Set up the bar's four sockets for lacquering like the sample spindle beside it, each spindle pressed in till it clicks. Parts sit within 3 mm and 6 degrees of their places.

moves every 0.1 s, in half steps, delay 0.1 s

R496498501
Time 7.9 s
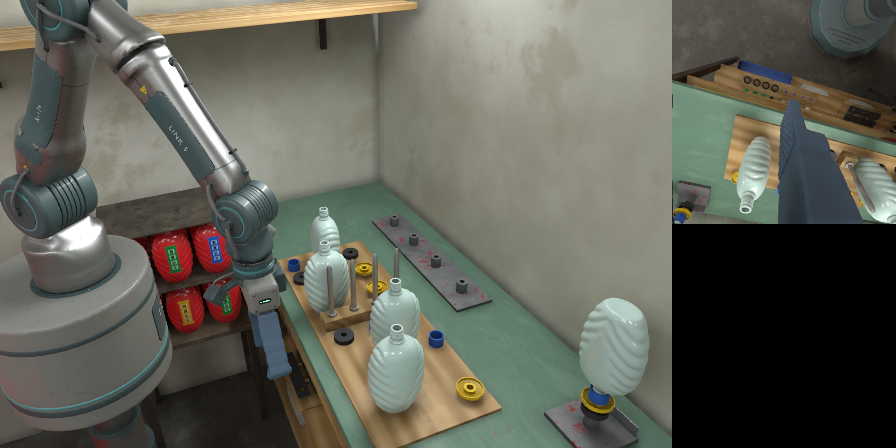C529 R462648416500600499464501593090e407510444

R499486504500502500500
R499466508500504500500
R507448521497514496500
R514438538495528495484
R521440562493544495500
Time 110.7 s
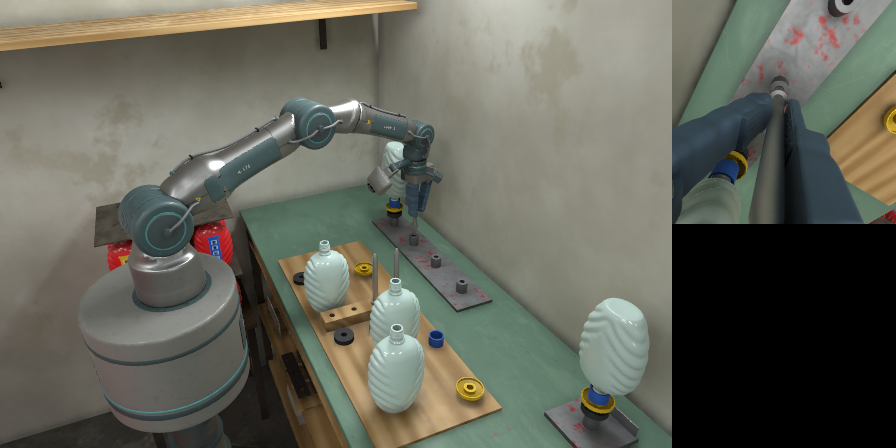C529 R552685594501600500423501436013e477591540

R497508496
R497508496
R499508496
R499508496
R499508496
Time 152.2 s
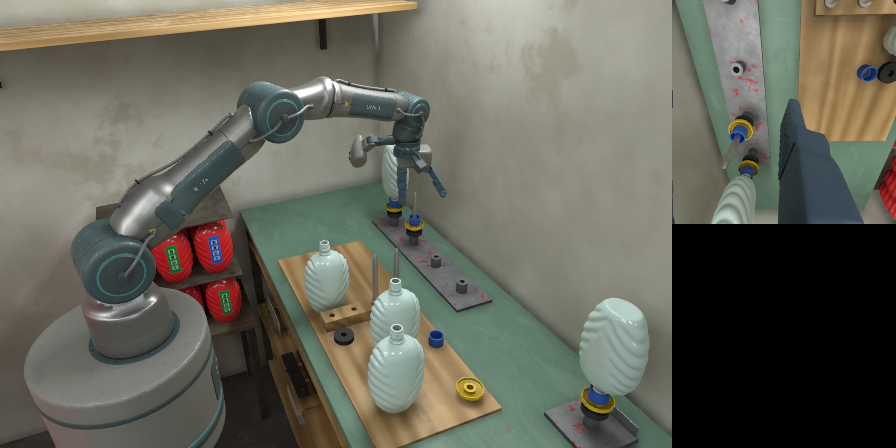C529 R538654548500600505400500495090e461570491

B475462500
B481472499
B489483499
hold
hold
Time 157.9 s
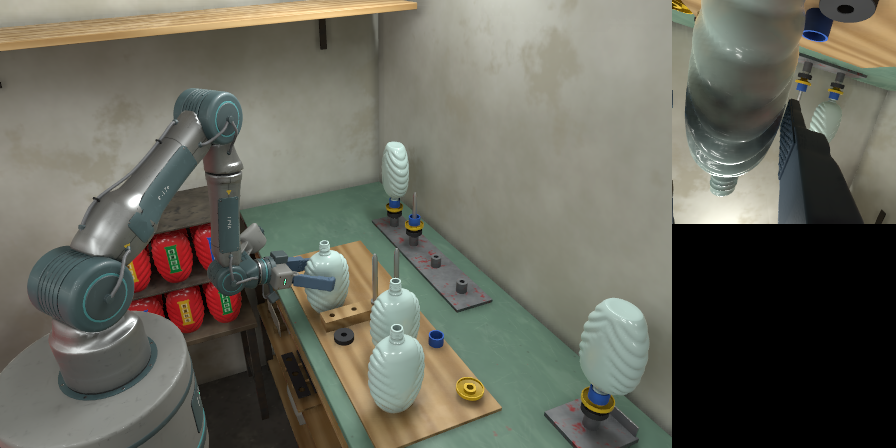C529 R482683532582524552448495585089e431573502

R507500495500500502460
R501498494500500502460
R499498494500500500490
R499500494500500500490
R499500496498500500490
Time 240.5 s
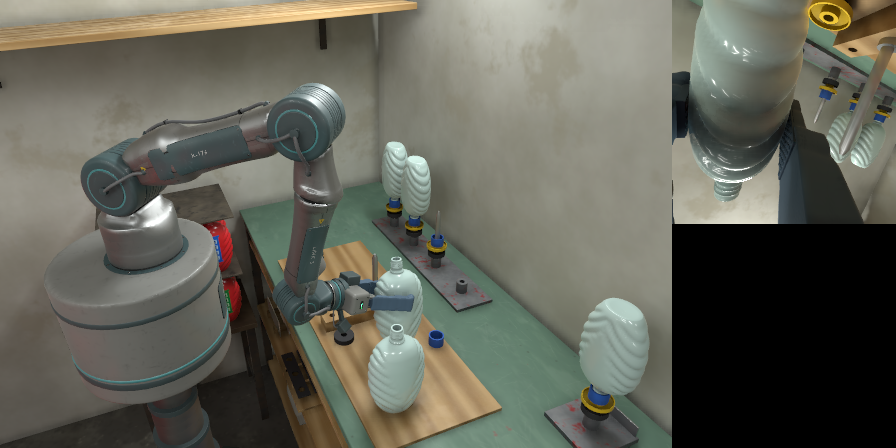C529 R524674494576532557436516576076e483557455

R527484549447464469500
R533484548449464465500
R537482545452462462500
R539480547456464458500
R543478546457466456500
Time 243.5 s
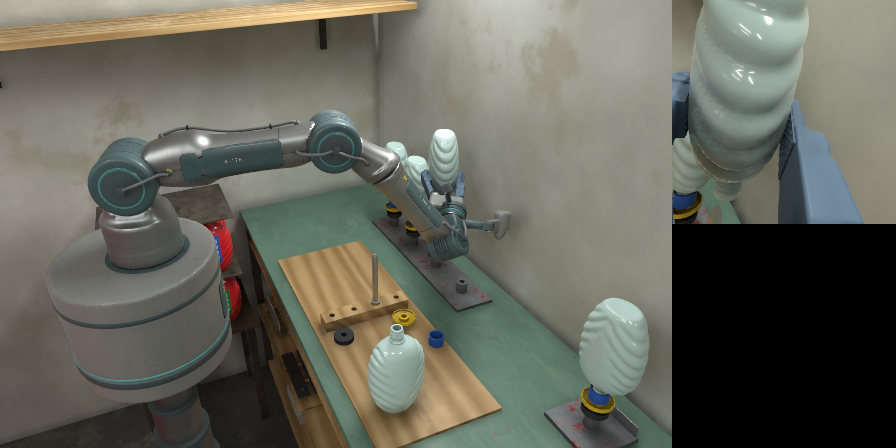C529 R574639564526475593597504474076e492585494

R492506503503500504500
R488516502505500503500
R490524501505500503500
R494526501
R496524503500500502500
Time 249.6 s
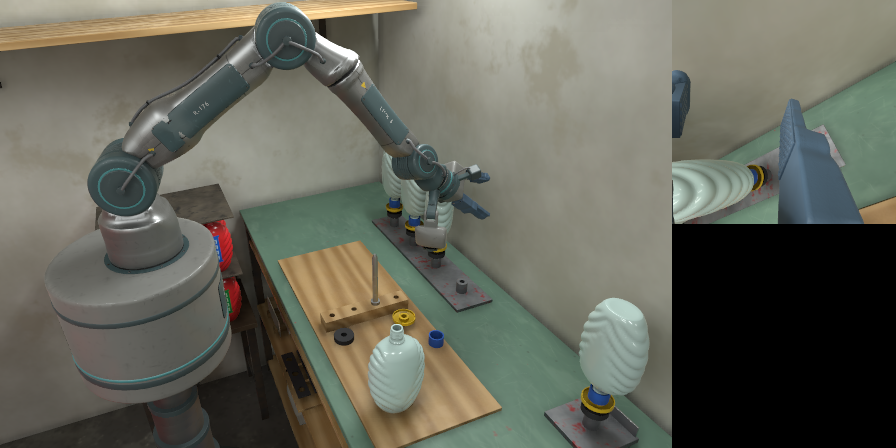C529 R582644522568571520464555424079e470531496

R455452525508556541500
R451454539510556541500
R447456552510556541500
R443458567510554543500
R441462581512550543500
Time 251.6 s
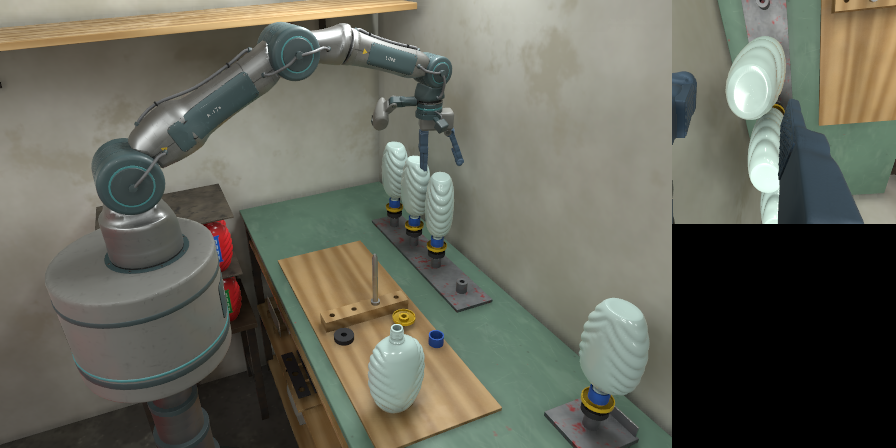C529 R555635564501600500400501503076e472546522

R502536500500506502500
R502546498
R500544498
R498536498
R500522498500502500460
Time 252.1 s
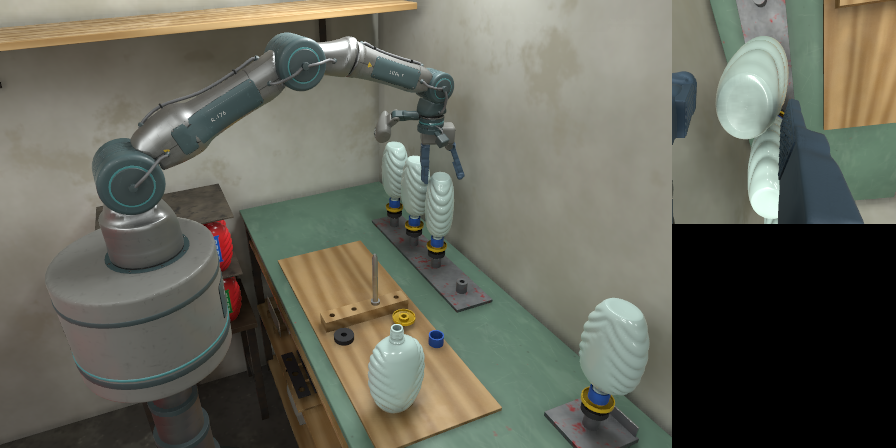C529 R556645564500600500400500506076e474552523

R504510497500502500460
R506500497502500498460
R502496498502500498460
R502498498500500498490
R500498498500500498490
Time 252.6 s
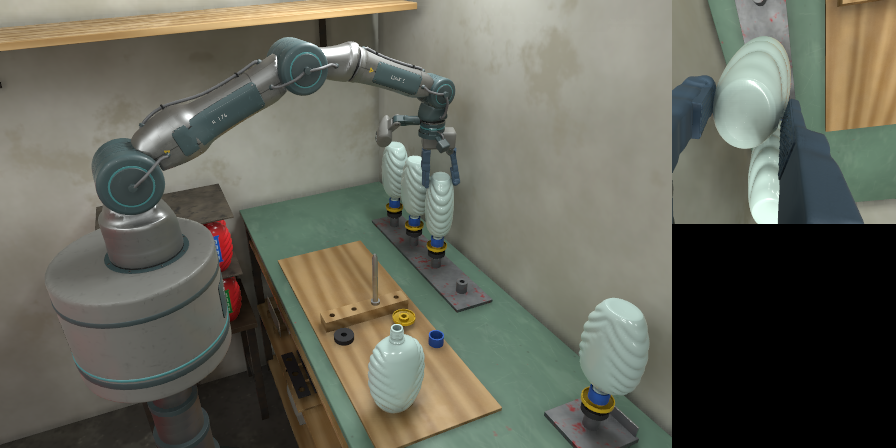C529 R556647564499600500400499507062e475554523

R500498498500500498490
hold
hold
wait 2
R499498496500494498500
R499498494499486496500
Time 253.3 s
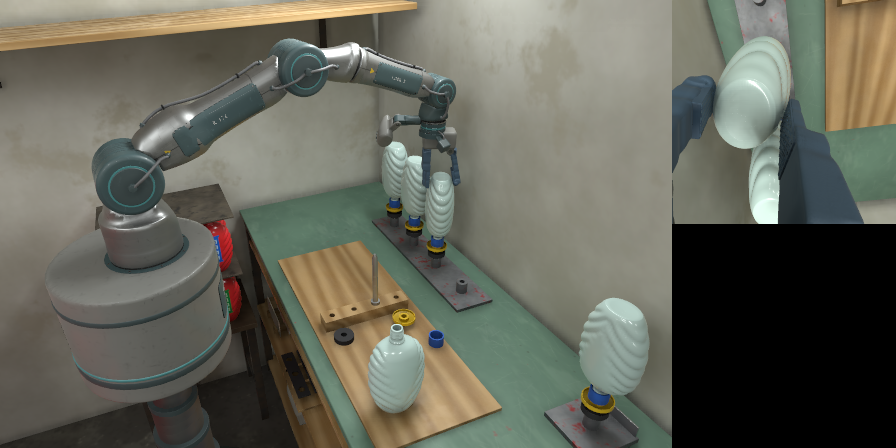C529 R557647564499600500400499506062e475554523

R499498492501478496500
R499498490501474496500
R501498490502472498500
R503498490500470498500
R503498492499470496500
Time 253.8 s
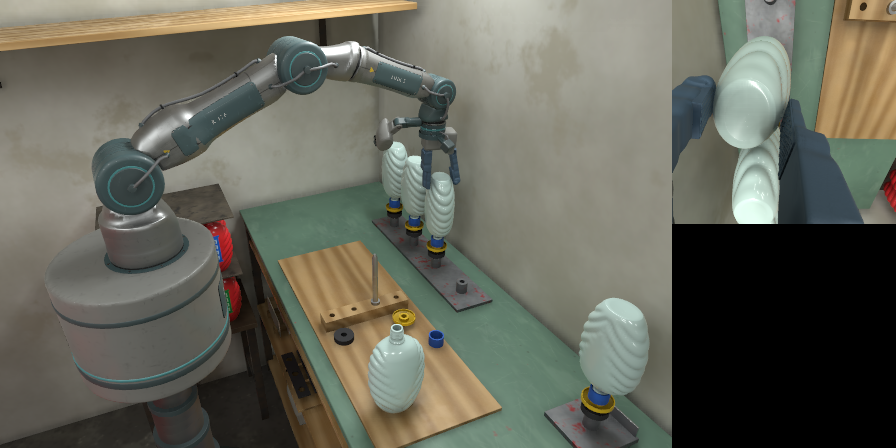C529 R557647562498600500401499485062e475553521

R501498492499472496500
R501498492501478496500
R501498494501484496500
hold
R500496500499496496500
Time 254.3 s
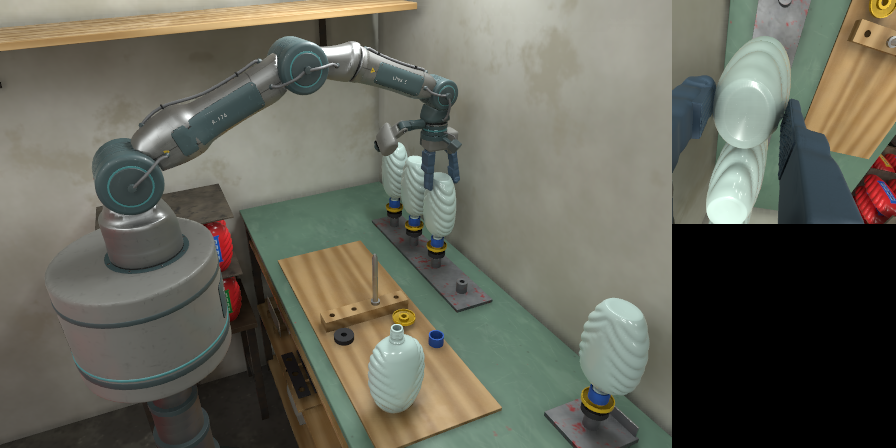C529 R557647561498600500406499465062e475553521

hold
hold
R500496498501500496514
hold
hold
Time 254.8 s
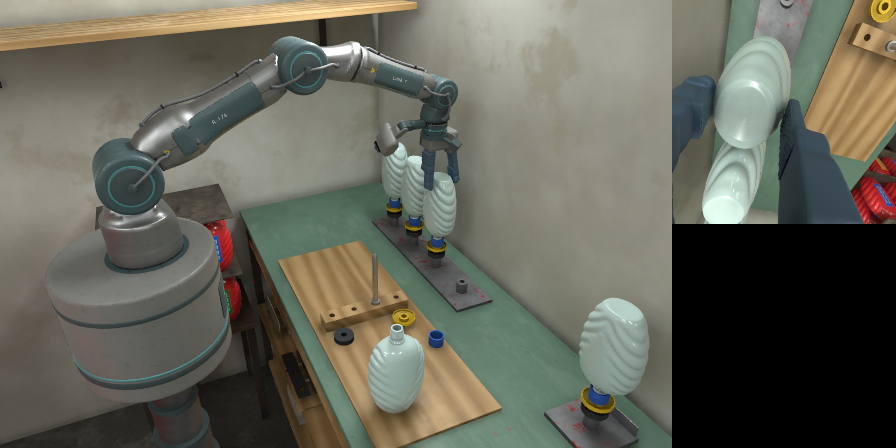C529 R557647561499600500407499464067e475552521

R498498498
hold
R495496497
R491492495
R491484495
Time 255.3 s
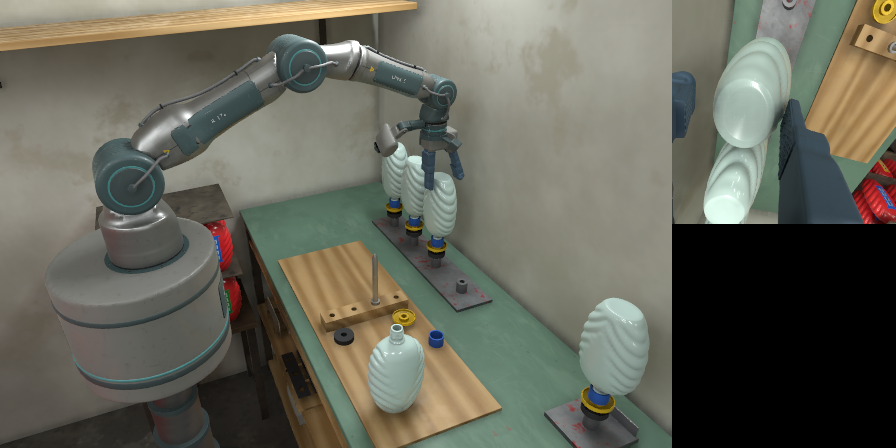C529 R557646561500600500407500464076e475551521

R493472497
R498452498
R498436498
R493428493500500502500
R486430488
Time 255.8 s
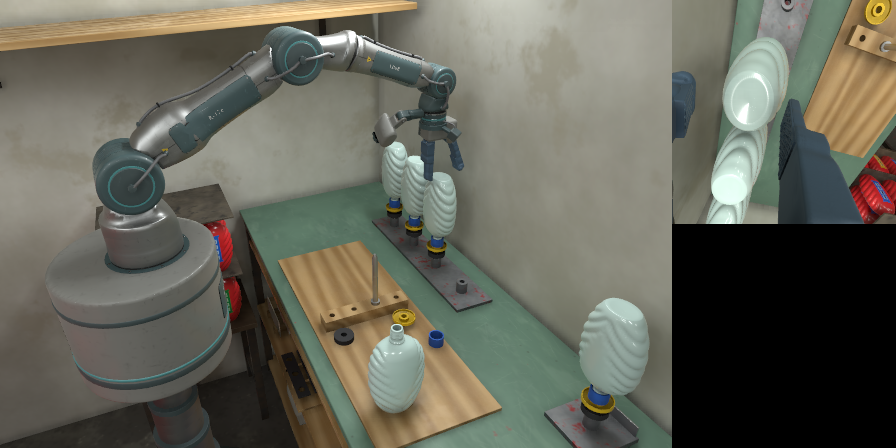C529 R556636560500600500407500465076e472545519

R474444475501500504500
R462460461501498506483
R446480445501496508500
R434498435505494509464
R427520430507492509500
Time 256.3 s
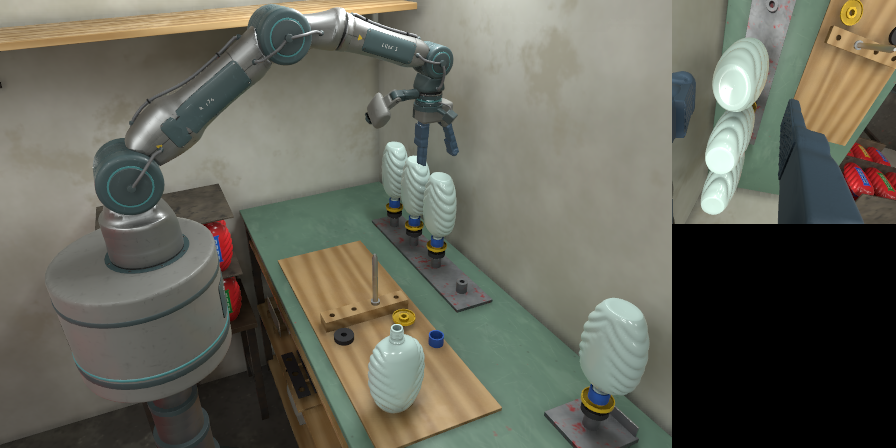C529 R547626552496600501407496463067e465531512

R427534426509490509473
R429546429511490507500
R434554433513492504500
R438560436510492503500
R442564435510492501500
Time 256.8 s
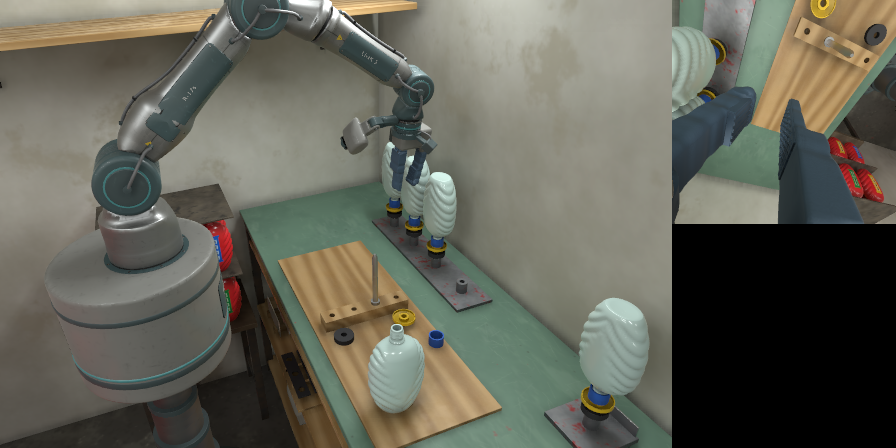C529 R530638534490599511411496454028e459521501

R447568437510494501500
R449572439508496499500
R456572444506496497500
R461570451504496497500
R471556464
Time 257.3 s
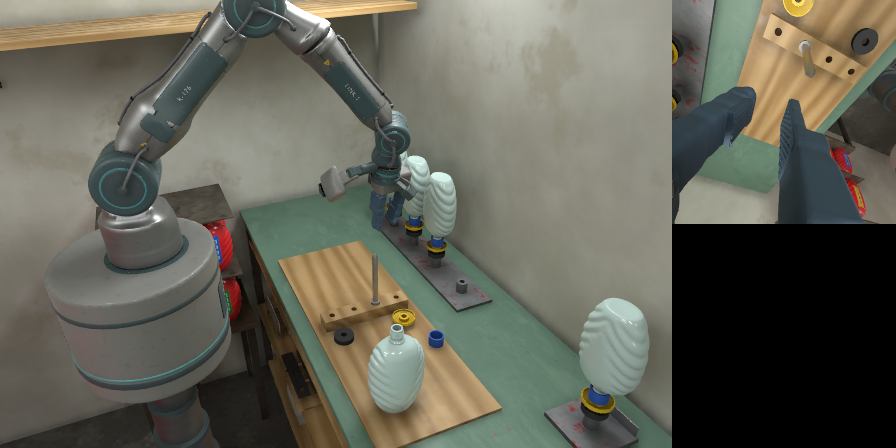C529 R517656519490598518414501449028e462521494

R481540477
R490518489500500498500
R493506497
hold
hold
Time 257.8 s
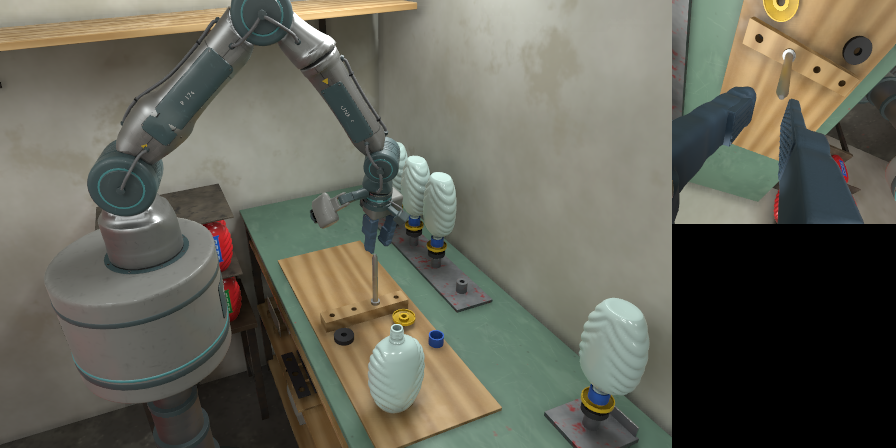C529 R514664514491598519414502449028e464523493

R496516501498498502500
R494536501499498504500
R494560501
R496574501
R496582499
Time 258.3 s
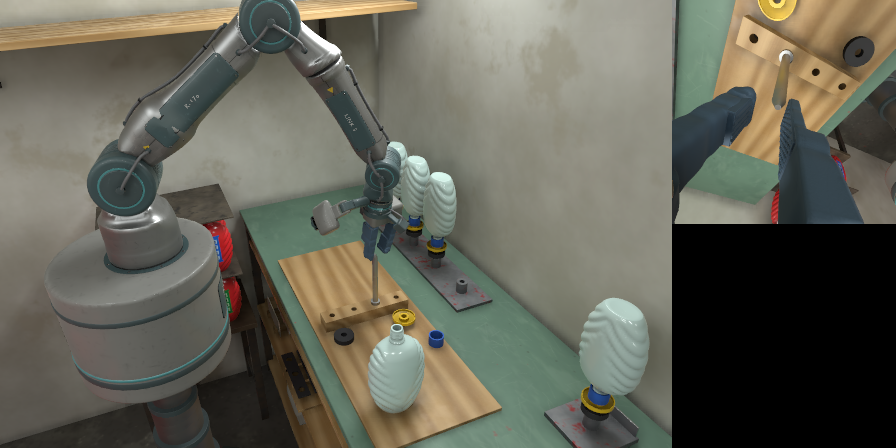C529 R513673515489598518415500448028e470531494

R498580498
R498568498
R498552500
R496538501
R498526500498500498472
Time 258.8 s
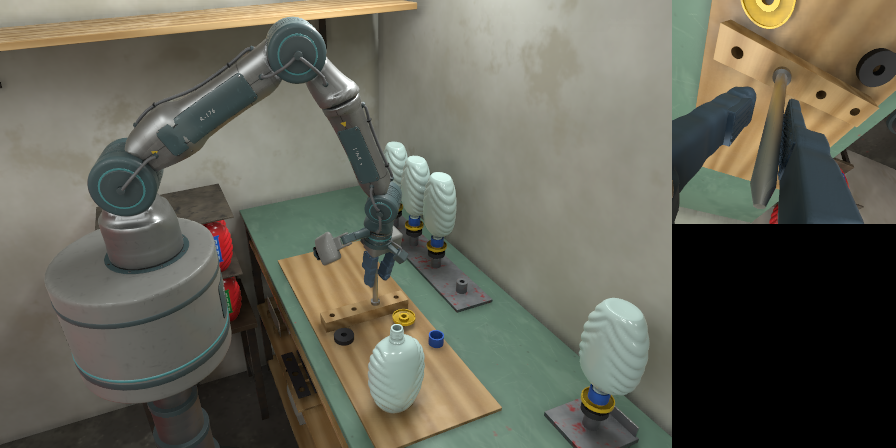C529 R513691514489598518415500448028e478543495

R500512502
R502502502
R500498502
hold
hold
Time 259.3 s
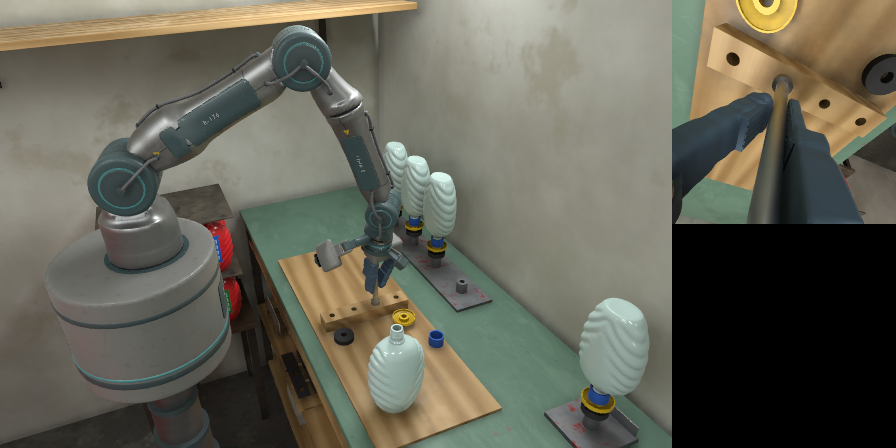C529 R513694515489598517415500448013e479544496

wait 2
R498480500
R498462500
R498446500
R498440500
R502436502500502500500
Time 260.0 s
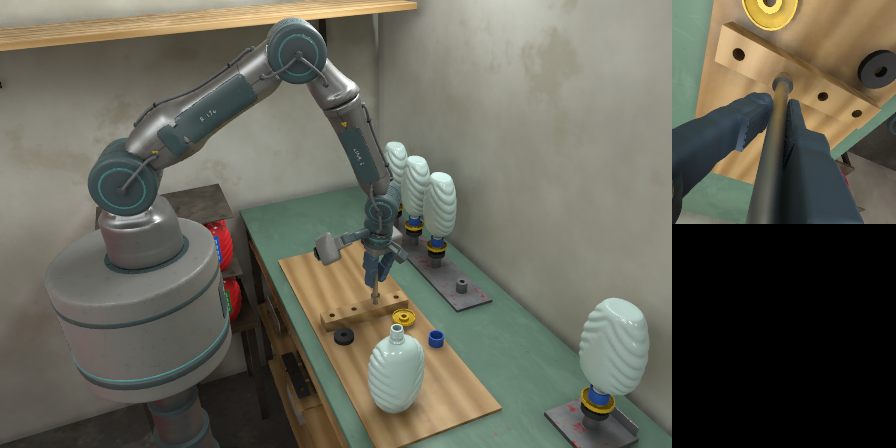C529 R513687515489598517415500448013e475537495

R509432505500504500500
R530430514502512500500
R551432521502520498500
R575444530500528500500
R590456536500536502500
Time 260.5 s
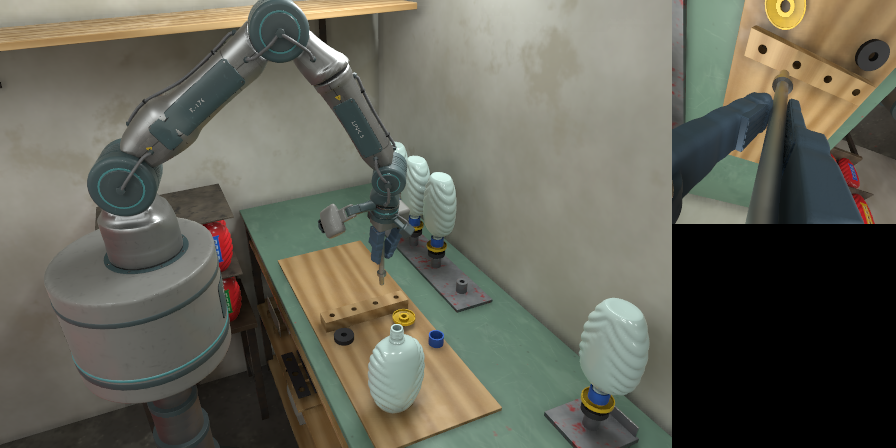C529 R521670518492598519409501458013e470531495

R601476540501540504500
R605492540500542502500
R602510538500540502500
R602518536500538500500
R602530534500534498500
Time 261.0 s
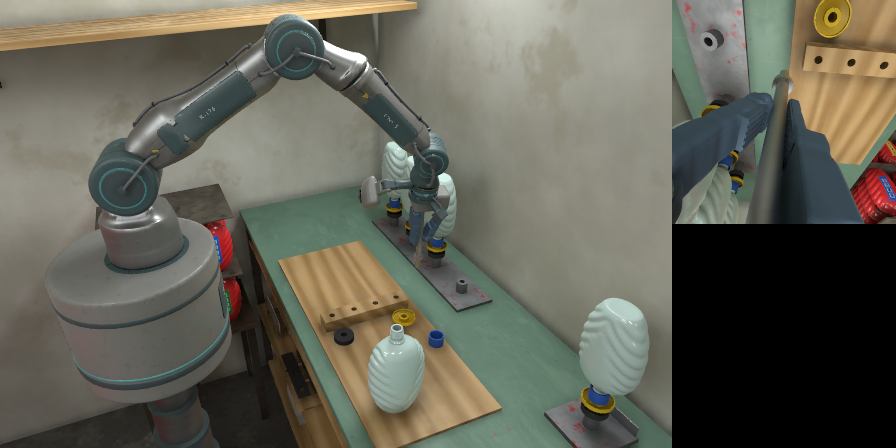C529 R548668527495598520400496492013e479546499

R600536532499530496500
R591544529501524494500
R580546525501516494500
R557542518501508496500
R536530511501504496500
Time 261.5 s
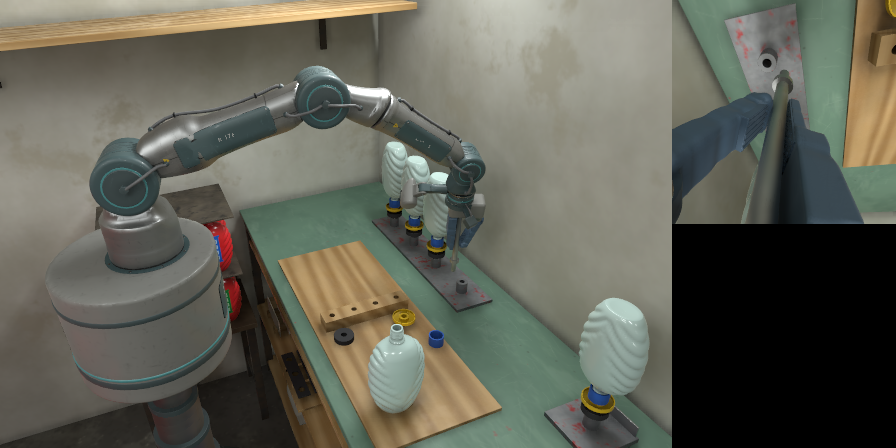C529 R572679534501598519401498514013e489573502

R515514506
hold
hold
hold
R495500495502500500500
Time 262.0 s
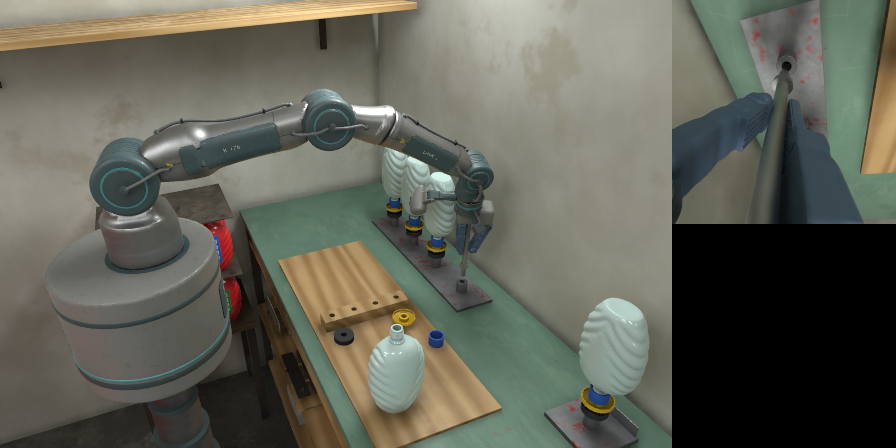C529 R575682535502598520401499515013e489577503

R495504491
R495508491
R495508495
R496504499
R496498501
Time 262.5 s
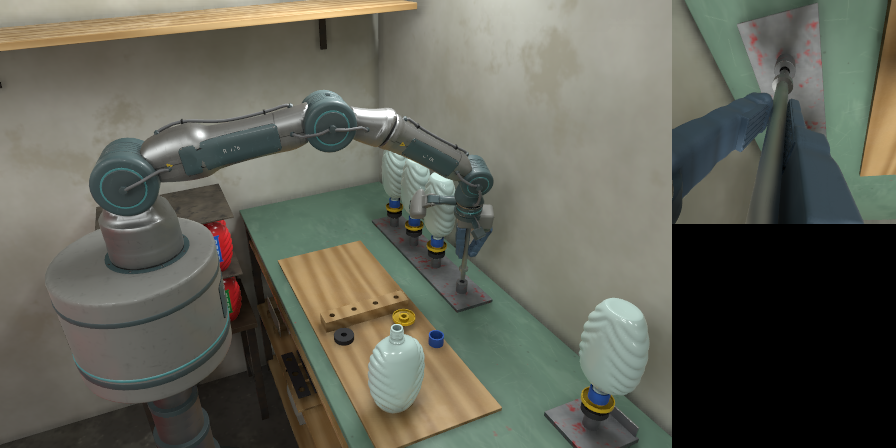C529 R575684534502598521401499515013e490577502

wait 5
R496496499
hold
hold
hold
R496496501502500500500
R496498501
R496500501
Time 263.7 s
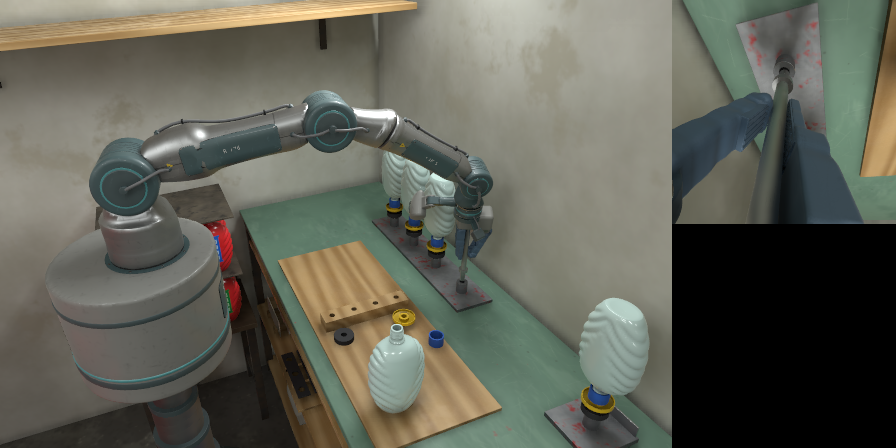C529 R575685534502598522401499515013e490577501

R496504501500500498500
R496506501
R498508500
R498508500
R498508500
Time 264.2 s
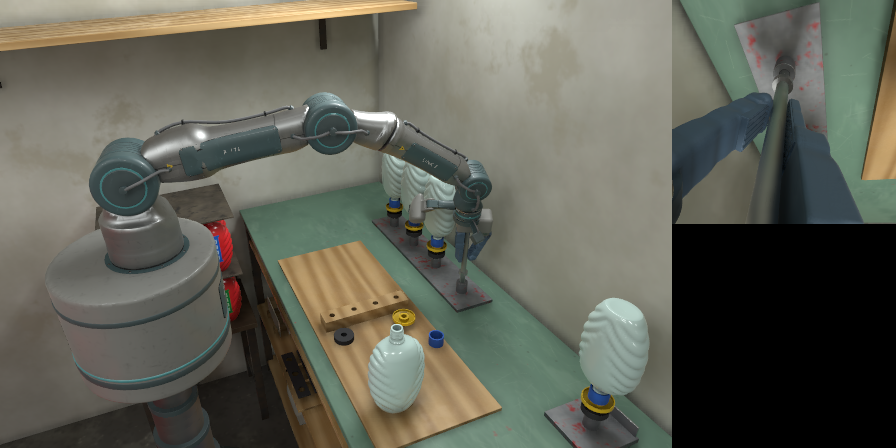C529 R575688534503598522401500515013e490579502

R496508501
R496508501
R496508501
R496508501
R496508499
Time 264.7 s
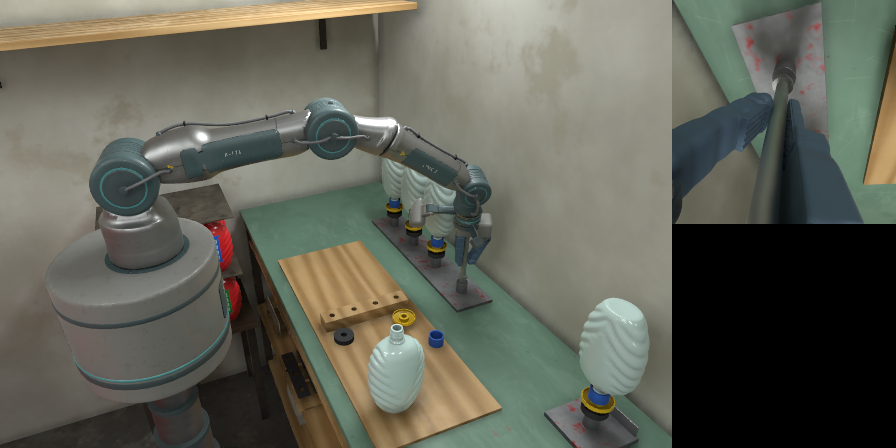C529 R575691534503598522401500515013e490581502

R498506498
R498506498
R496508501
R496510501
R498508500
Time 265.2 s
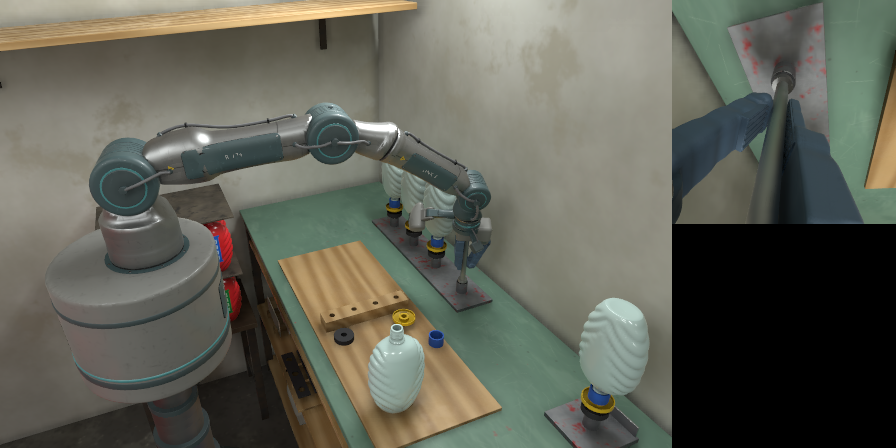C529 R575693534503598522401500515013e490584502

R496512499
R496516499
R496520499
R497524496
R497528496
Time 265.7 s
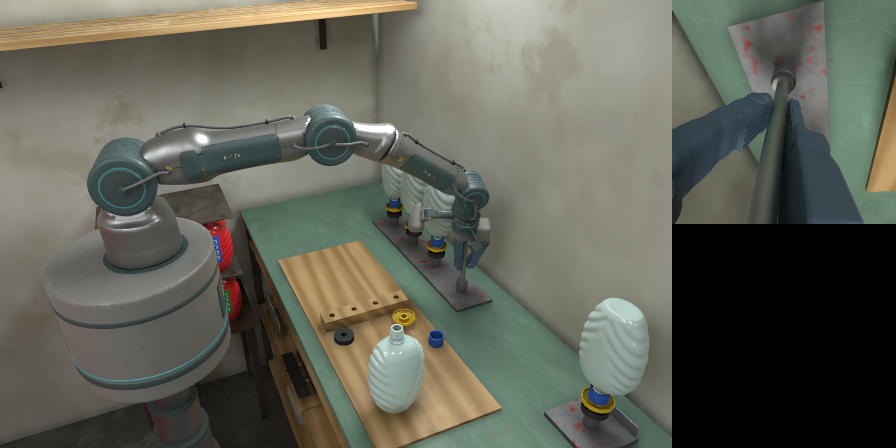C529 R575694534504598521401501515013e490585502

R497534496
R497538496
R497542496
R497544496
R500496498
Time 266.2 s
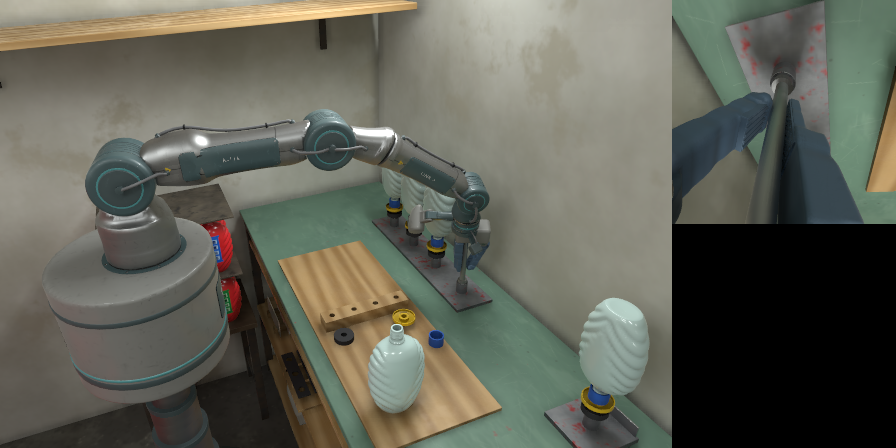C529 R574695535504598522401500515013e491588502

hold
hold
hold
hold
hold
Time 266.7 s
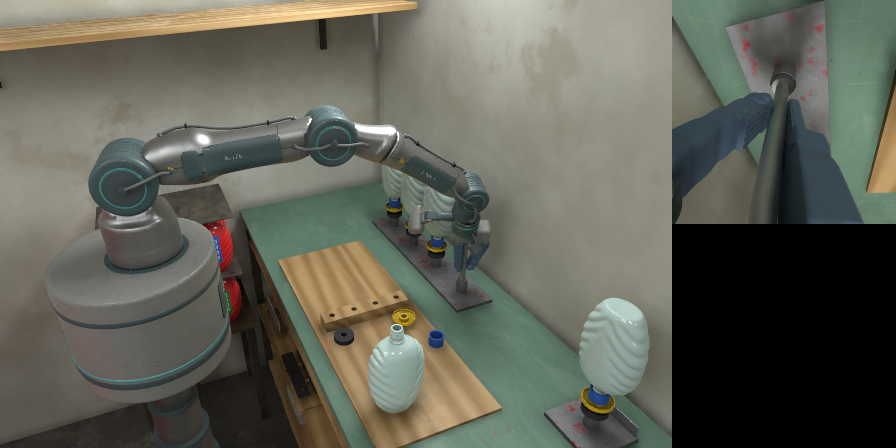C529 R575695535504598522401500515013e490585502

R499490496
R499488496
R497486496
hold
hold
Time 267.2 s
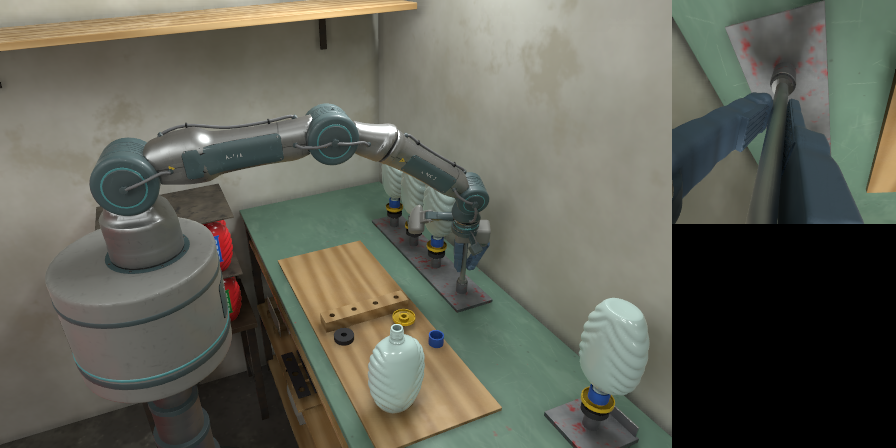C529 R575695535504598522401500515013e490584502

R496494499500500500500
hold
hold
hold
R496496499
hold
hold
hold
R496496499500500500515
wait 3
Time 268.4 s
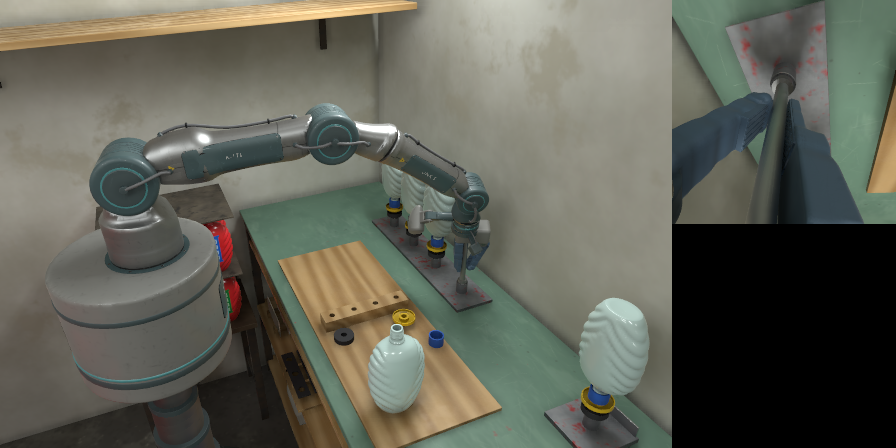C529 R574695534504598522401501515026e490584502

hold
R496494501
R495488497500500502500
R493484495
R493482491
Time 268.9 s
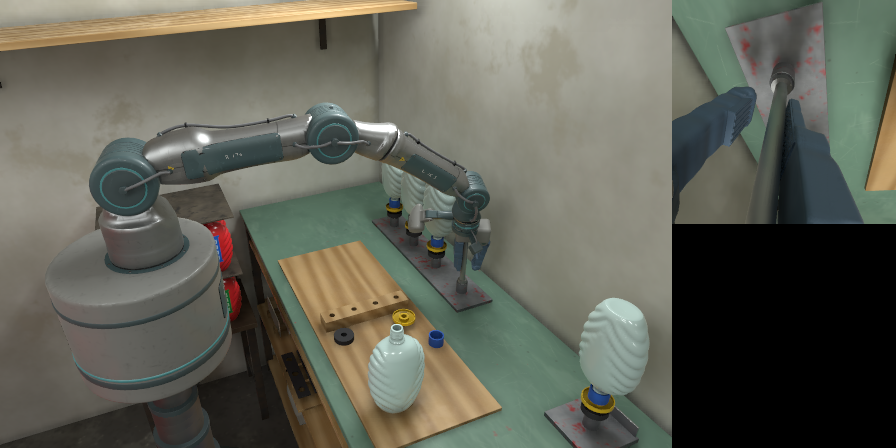C529 R574693534503598522401500515028e490583502

R492470485
R492456475
R485442466
R474440457499500504500
R453446450499500506500
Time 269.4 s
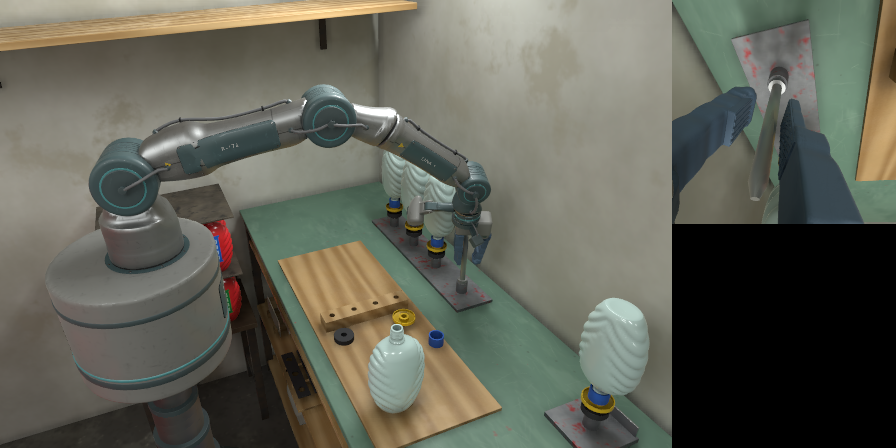C529 R571682527502598522401499515028e489569498

R429456443497498510510
R411466442497496510500
R405476443499492510521
R399488446499488508500
R397498446499486506511
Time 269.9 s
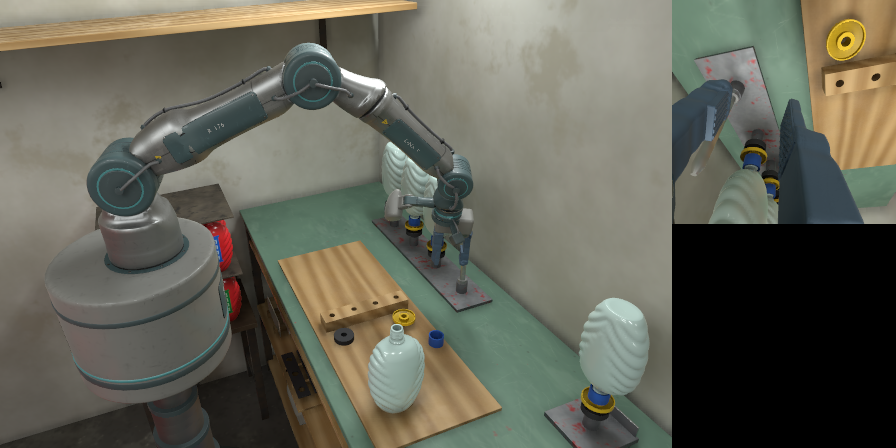C529 R550675512494598521401492510049e482548490

R398506448501484504500
R398512450501480504500
R398518450500478502500
R400524452498476500500
R400530452498474500500
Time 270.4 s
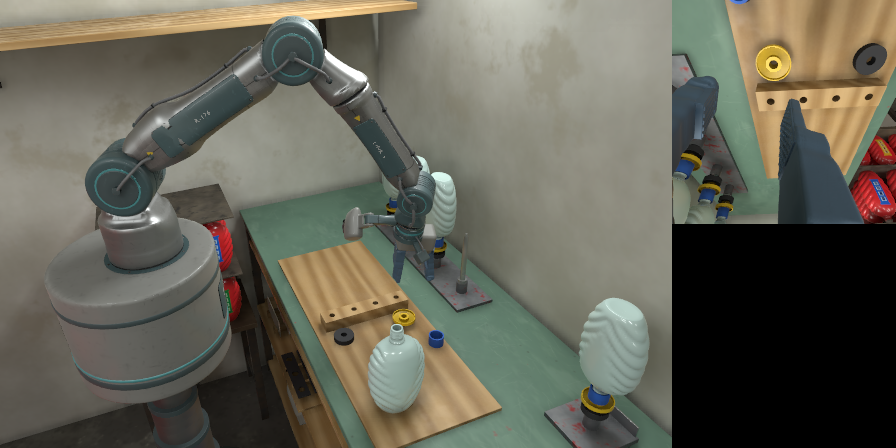C529 R522680498489597520401491490060e476537484

R402534453500474500503
R405538455500474500500
R405542457500474500500
R410546462498476500500
R417550467498480500500
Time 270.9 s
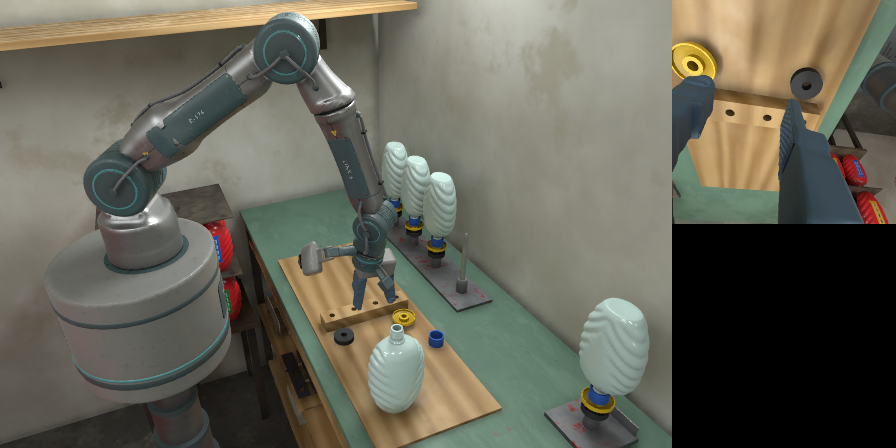C529 R501690488486597518405492469063e476537477

R432548475498486500500
R451540485500492500500
R475524491
hold
R496498501498500500500
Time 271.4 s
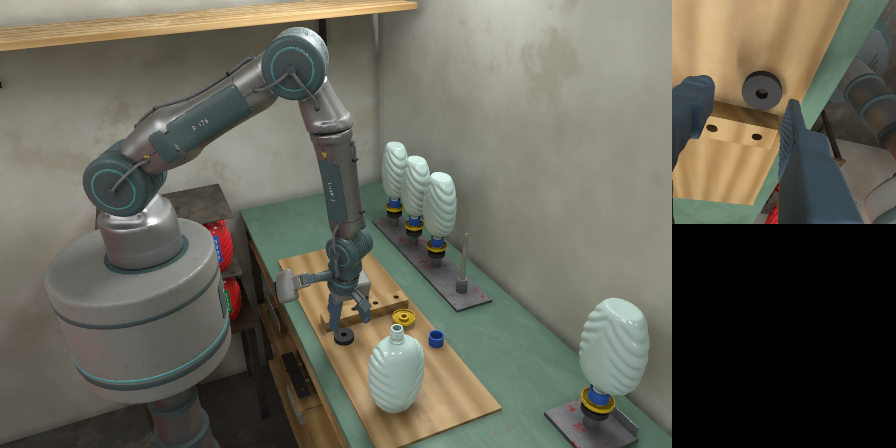C529 R490699484485597517408492463063e479542474

hold
hold
hold
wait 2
R500500502
hold
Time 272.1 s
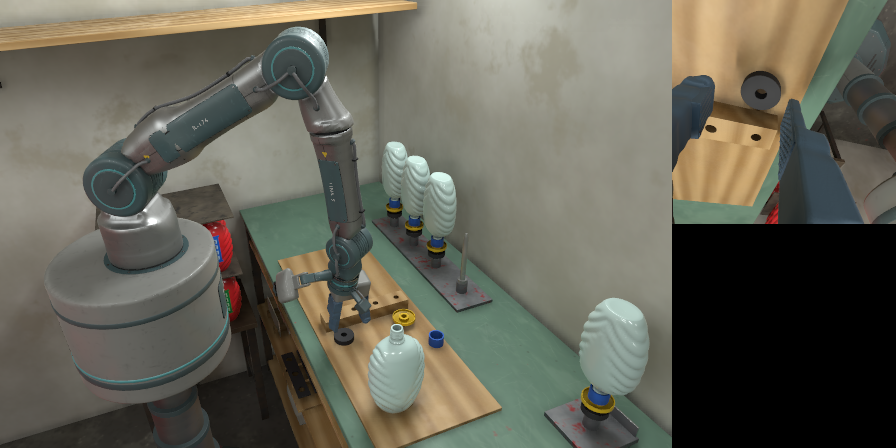C529 R490699484484597517408492463063e479542475

hold
hold
R491514507
R486532514500500498500
R484546516
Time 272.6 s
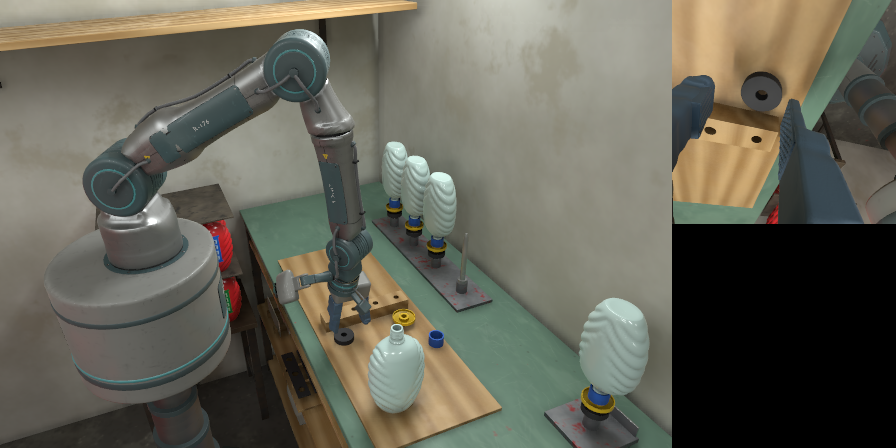C529 R489702486485597517408492463063e481545476

R488546512
R491540507
R493528505500500500460
R497514505500500500460
R501504504500500498460
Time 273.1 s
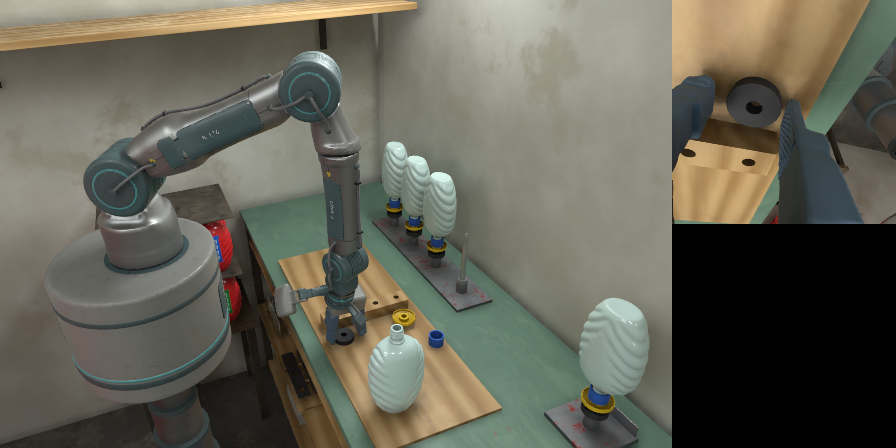C529 R488712488485597517408492462048e485554477

R500498502500500498460
R498498502500500500490
R498498500500500500490
R498498500500500500490
hold
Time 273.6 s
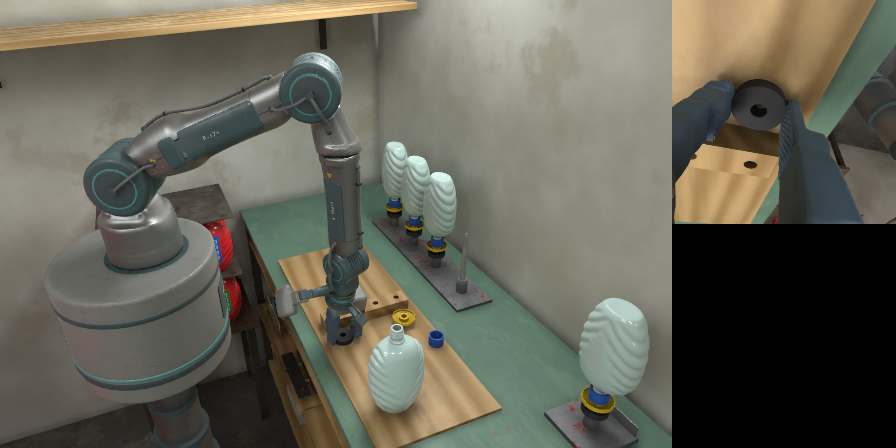C529 R488712488485597517408492462047e485554477

hold
hold
R496480503
R498458502
R507436509502502498500
